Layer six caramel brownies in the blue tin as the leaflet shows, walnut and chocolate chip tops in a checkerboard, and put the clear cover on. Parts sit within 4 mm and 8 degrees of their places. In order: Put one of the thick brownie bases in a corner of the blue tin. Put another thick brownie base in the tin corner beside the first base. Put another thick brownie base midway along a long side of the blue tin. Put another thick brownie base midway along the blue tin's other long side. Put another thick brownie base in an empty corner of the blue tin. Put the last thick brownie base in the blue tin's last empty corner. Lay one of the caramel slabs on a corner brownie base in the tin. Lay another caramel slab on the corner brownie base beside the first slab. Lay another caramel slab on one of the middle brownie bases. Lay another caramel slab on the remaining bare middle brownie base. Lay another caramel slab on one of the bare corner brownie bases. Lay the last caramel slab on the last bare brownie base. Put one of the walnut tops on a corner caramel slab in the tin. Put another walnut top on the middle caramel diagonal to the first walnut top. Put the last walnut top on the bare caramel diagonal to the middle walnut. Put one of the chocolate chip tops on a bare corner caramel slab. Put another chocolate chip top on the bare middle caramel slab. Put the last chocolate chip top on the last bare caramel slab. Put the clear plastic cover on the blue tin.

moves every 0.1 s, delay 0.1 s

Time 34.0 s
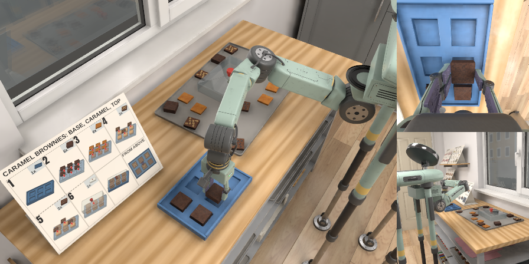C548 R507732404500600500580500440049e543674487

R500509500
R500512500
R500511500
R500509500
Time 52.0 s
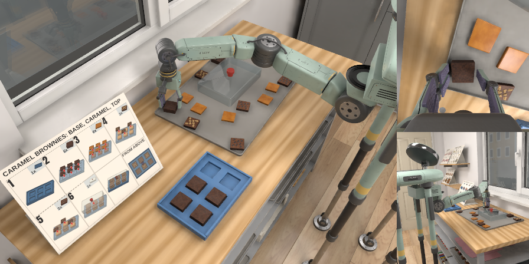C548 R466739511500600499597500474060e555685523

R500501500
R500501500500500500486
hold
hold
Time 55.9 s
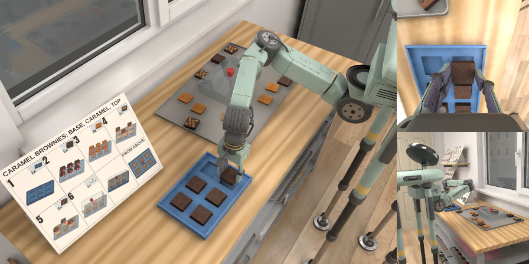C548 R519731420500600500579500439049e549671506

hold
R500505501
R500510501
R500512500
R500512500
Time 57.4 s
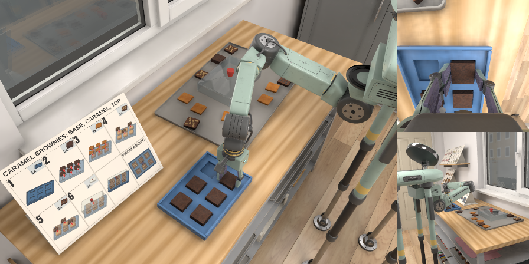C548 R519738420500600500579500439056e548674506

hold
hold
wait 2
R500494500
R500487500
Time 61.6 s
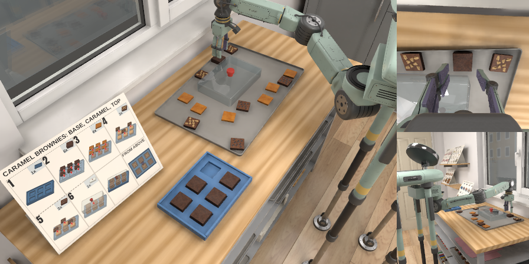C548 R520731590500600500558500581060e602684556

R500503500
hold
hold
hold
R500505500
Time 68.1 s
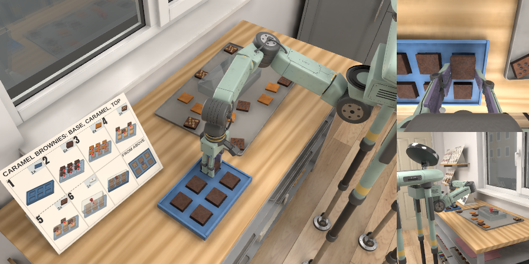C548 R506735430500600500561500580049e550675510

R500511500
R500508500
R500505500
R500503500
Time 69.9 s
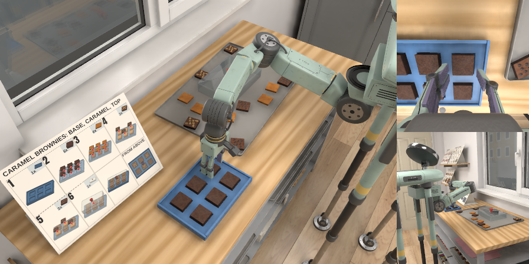C548 R506731431500600500561500580060e551673510

R496482527500499499500
R494488538500498499500
R492494549500498500500
R492498554500498500500
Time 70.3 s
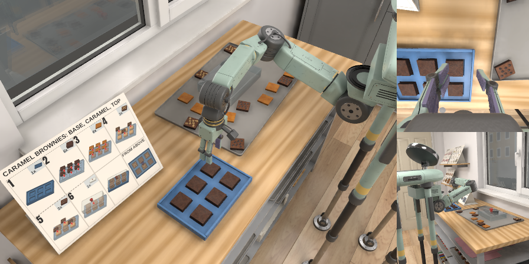C548 R504725444500600500559500581060e557672519

R492500558500498500500
R491501557
R490500559501498500500
R491500557
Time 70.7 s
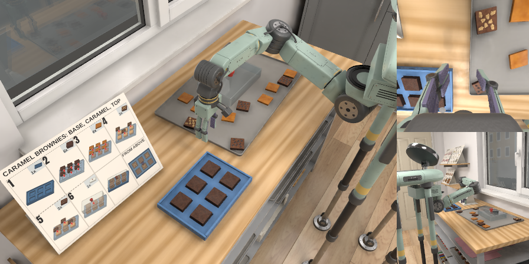C548 R500725468500600499557501582060e566674532

R491500559500498500500
R491500558500498500500
R492500555
R493501551501498500500
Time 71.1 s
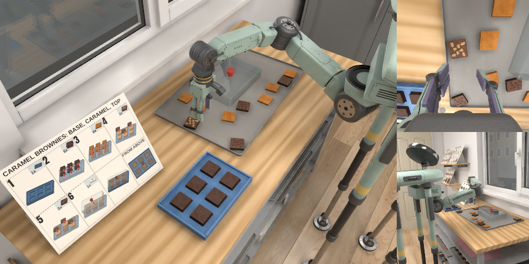C548 R497724492500600499555501584060e574677540

R494504542
R495507533
R496510519
R498512510
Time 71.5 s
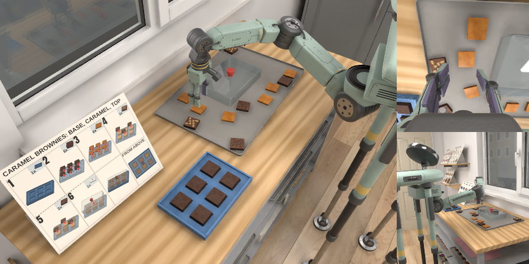C548 R495726509500600499553500585060e578679543

R500512502
R500511500
R500508500
R500505500500499500500
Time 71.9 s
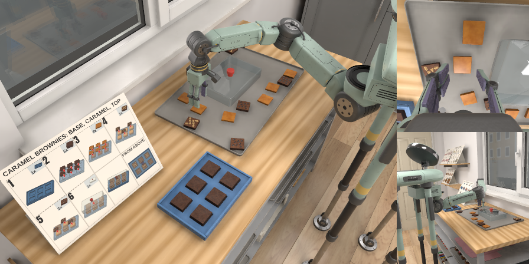C548 R494731510500600500553500585060e578682544

hold
hold
hold
R499506500
R498512499
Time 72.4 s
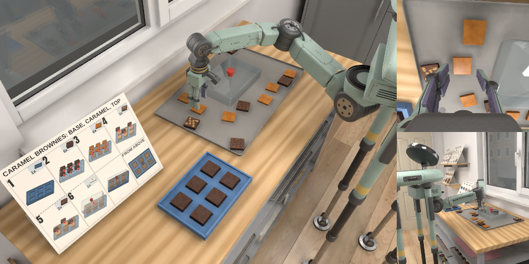C548 R494732510500600500553500585060e578682544

R499517499
R500517500
R500515500
R500511500
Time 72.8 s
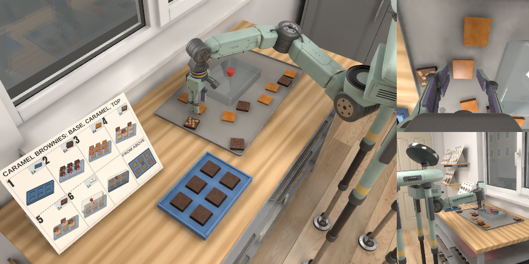C548 R494739510500600500553500585060e577685544

R500507500
hold
R500501500
R500501500500500500486
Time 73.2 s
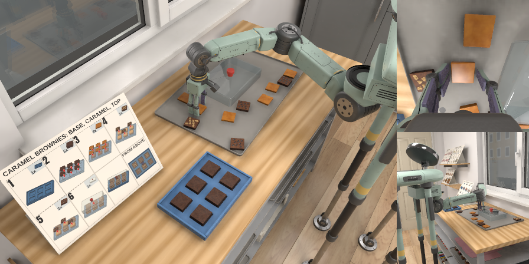C548 R494741510500600500553500585060e577686545

hold
R500500500
hold
hold
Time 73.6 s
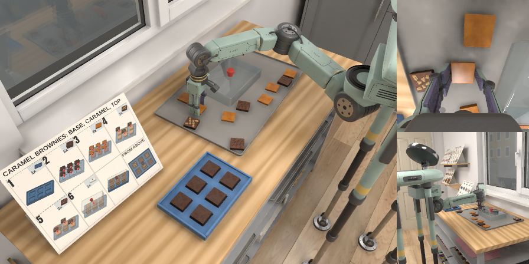C548 R494742510500600500553500585050e577686545

hold
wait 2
R500494500
R500487500
R500477499
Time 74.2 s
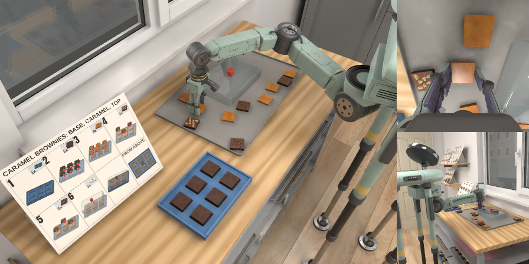C548 R494739510500600500553500585049e577685544

R500471498
R500468492
R501469485
R500475472500501500500
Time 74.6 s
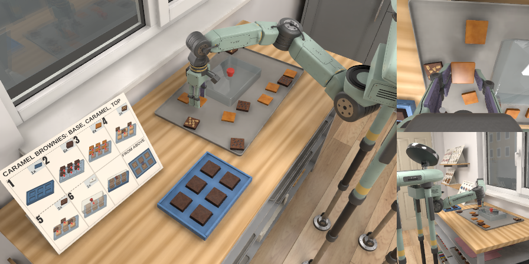C548 R494726507500600500553500585049e576679542

R501483460
R501492449500501500500
R501497443500501500500
R501500440500501500500
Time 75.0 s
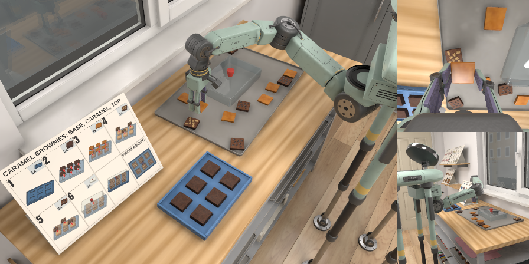C548 R494722487500600500554500584049e569675535

R501500440500501500500
R502500438499501500500
R501500438499502500500
R501500440
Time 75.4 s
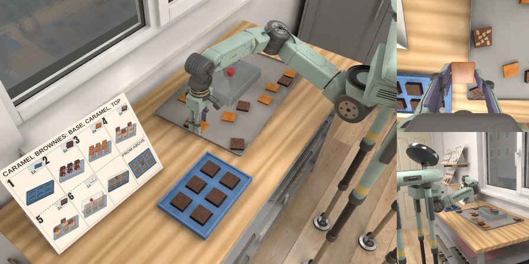C548 R495722458500600500556500583049e559673523

R501500440500501500500
R501500439500501500500
R501500439
R502500438499501501500
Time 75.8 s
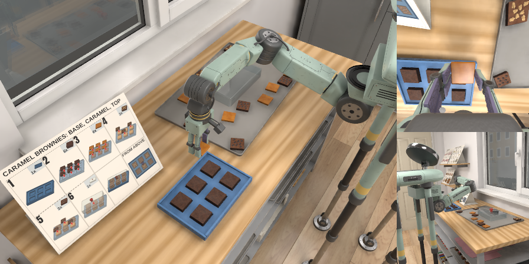C548 R495722432501600501557499582049e549672506

R502500440499502501500
R501500438
R501500440500501500500
R501500442500501500500
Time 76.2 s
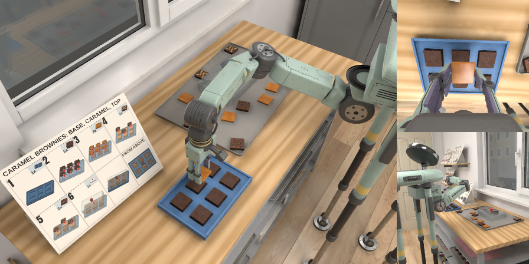C548 R495722409501600501559499581049e543673485

R501500447
R501503456499501501500
R500507466
R499510481
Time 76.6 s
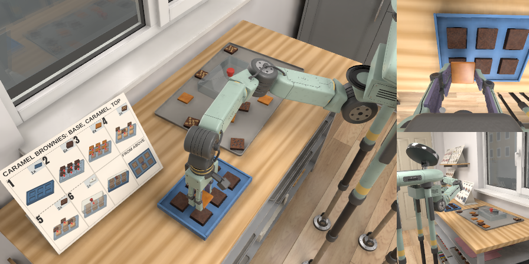C548 R496723390501600500560499580049e541674468

R500512490
R500513497
R500511499
R500508501
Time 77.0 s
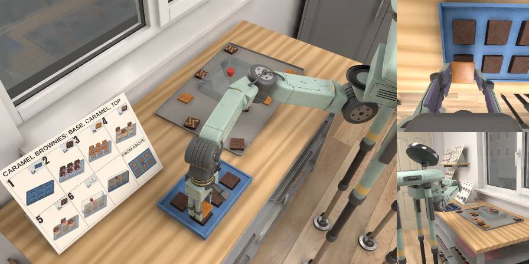C548 R496729388500600500560500580049e540677466

R500504501
R500502500
hold
R500500500
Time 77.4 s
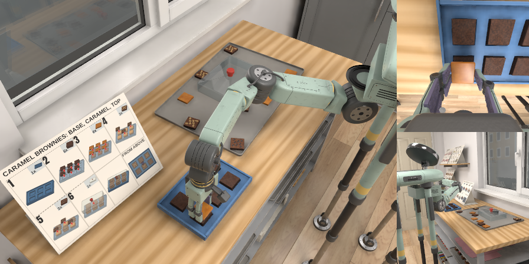C548 R496730388500600500560500580049e540677466

hold
R500500500
R500504501
R499508501
R499511501500501500500
R500511500
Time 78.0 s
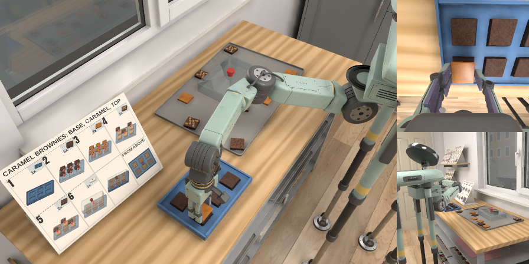C548 R495732388500600500560500580049e540678467

R500509501
R500507501
R500504500
R500502500
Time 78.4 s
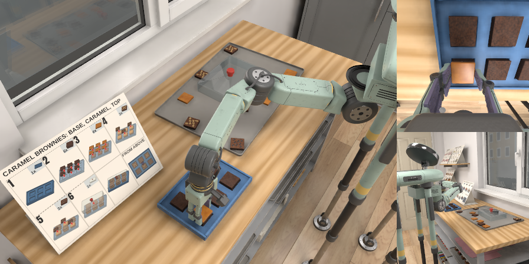C548 R495735388500600500561500580049e539680467

R500501500
hold
hold
hold
R500500500500500500515
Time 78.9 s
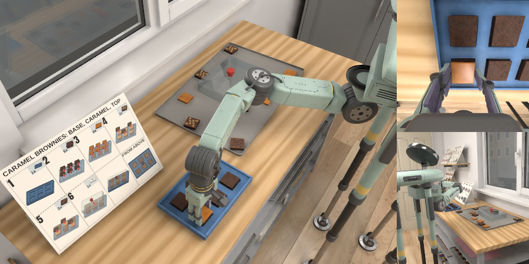C548 R495736388500600500561500580049e539680467

R500500500500500500510
hold
hold
hold
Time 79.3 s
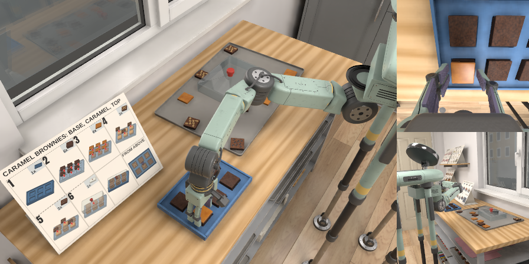C548 R495736388500600500561500580060e539680467

hold
R500496500
R500492500
R500487500
R501484501
R502483507500499500500
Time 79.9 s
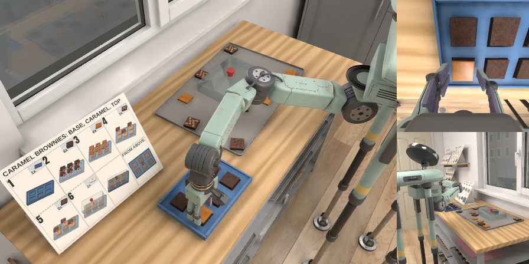C548 R495732388500600500561500580060e540678467

R504483516500498500500
R507486529500497500500
R510490541500496500500
R512494552500495500500e508490552
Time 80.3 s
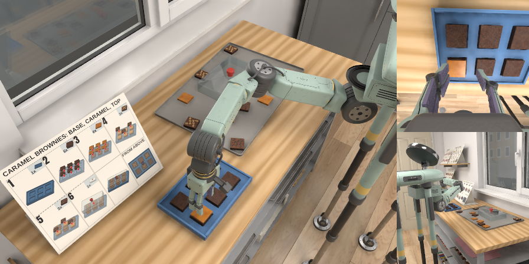C548 R498725397500600500558500582060e541674479

R514498557501494499500
R515500561501494499500
R515501562500494499500
R515500562500494499500
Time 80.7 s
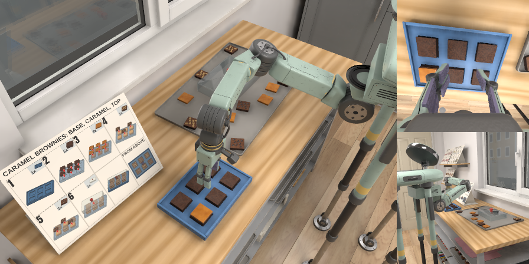C548 R504724421499600500551500586060e548672503

R516500563501494499500
R516500562501493499500
R516501562500493499500
R515501563500494499500
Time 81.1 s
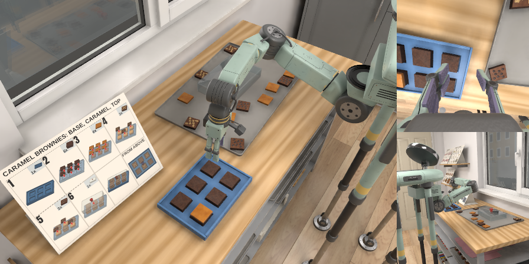C548 R510724447499600500542500591060e561673525

R515500563500494499500
R515500562501494499500
R515500561501494499500
R515500559501494499500
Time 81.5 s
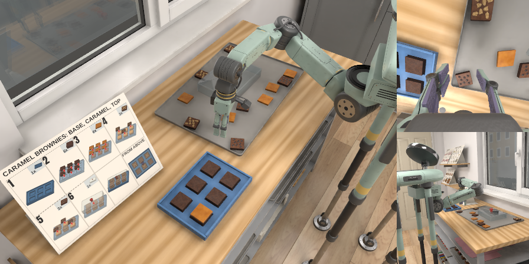C548 R517724473499600500534500594060e578677543

R514501556501494499500
R511503546500495499500
R508506534500496500500
R505510521
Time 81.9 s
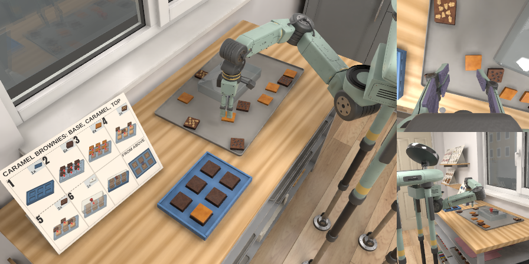C548 R522725494500600499527501596060e592681552

R503513510
R501513503501500499500
R500511501
R500508500
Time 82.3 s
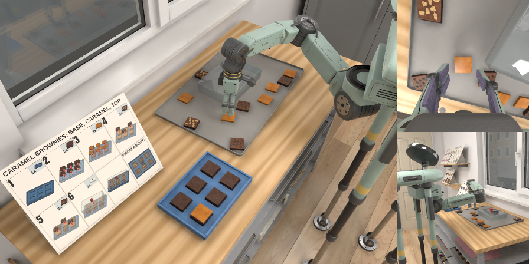C548 R524730498500600500525500597060e594684553

R500505500
hold
hold
hold
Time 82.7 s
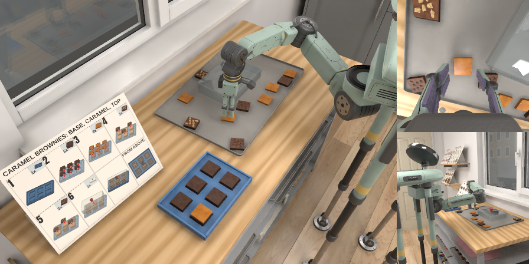C548 R524732498500600500526500597060e594685553

R500506500
R500513500
R500518500499499501500
R500518500
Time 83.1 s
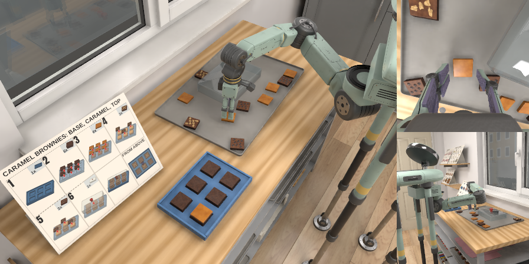C548 R524737498500600500525500597060e594687554

R500514501500500500500
R500511500
R500507500
hold
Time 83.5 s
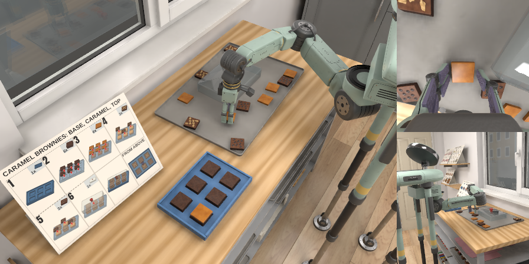C548 R524741498500600500525500597060e594690554

R500501500
R500500500500500500486
hold
R500500500
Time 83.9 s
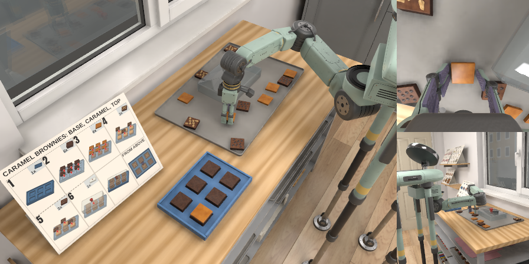C548 R524742498500600500525500597053e594690554

hold
hold
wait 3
R500494500
R500487500
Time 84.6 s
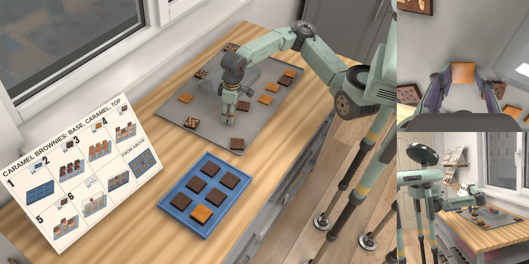C548 R524741498500600500525500597049e594689554

R500478500
R499472498
R497469493500501500500
R494470486
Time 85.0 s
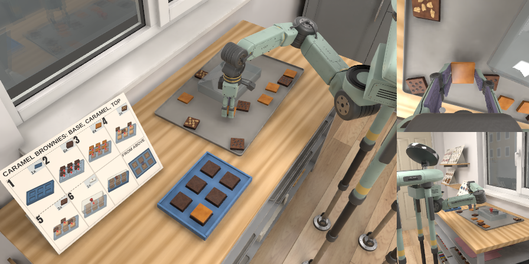C548 R523730497500600500525500597049e593684553

R489475475500503500500
R484482464500504500500
R480491454500505500500
R477498449500506500500
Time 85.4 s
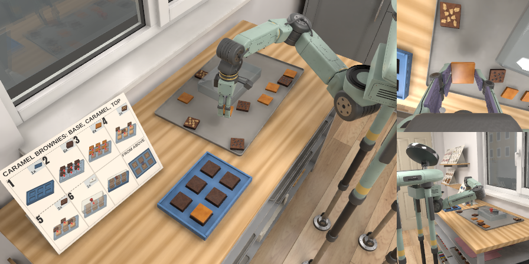C548 R517722483500600500531500595049e581677545

R476500446500506500500
R476500445500506500500
R476500445500506501500
R476500445499506501500
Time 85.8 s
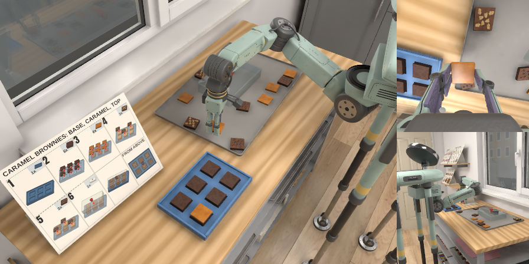C548 R507722461501600501539499592049e564674529

R475500444499507501500
R475501444500507501500
R476501445500506501500
R476500446499506501500
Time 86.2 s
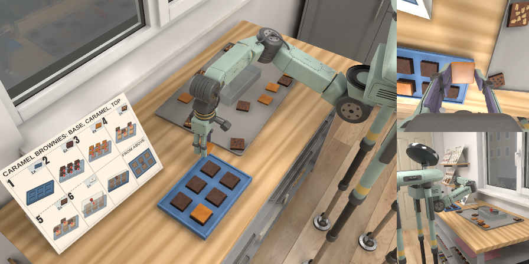C548 R496722437501600501548499588049e550673508

R476500447499506501500
R475500446500506501500
R476500448500506502500
R478501452500505502500
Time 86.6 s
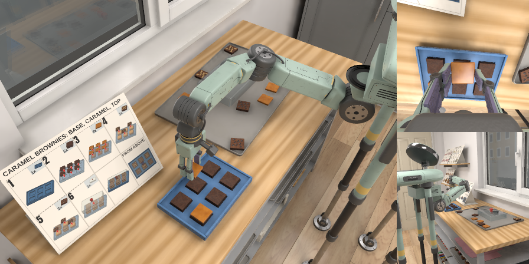C548 R486722414501600500555499583049e542674484

R481504460500504501500
R486507470500504501500
R491511482
R495513492
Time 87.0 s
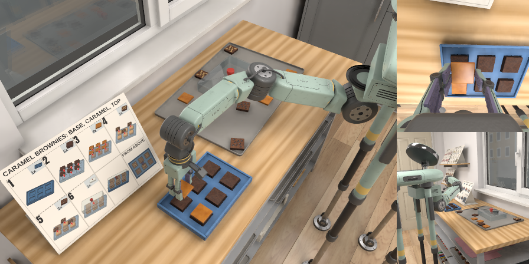C548 R480724401500600501560499580049e540677467

R497513498
R499511500
R500508501
R500505501
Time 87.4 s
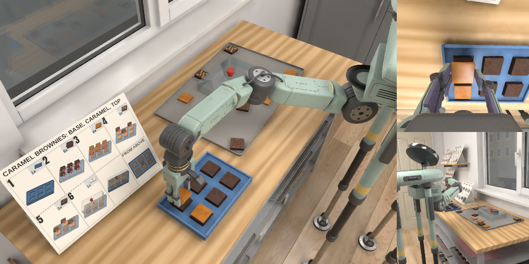C548 R479729400500600501560500580049e539679467

hold
R500501500
hold
hold
R500504500499501500500
